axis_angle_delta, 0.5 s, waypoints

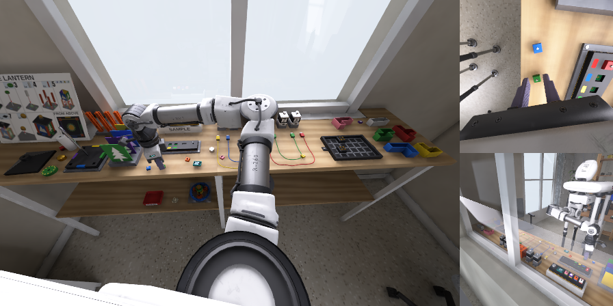R 591 352 30, -1 0 -100, 86 51 -1, 27. Base. Camera 248 12 526, 66 10 -74, 16 -99 0

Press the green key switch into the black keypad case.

position: 0.0 0.0 -1.2; rotation: 0.18 0.05 -0.98 0.3; gripper: 0.0
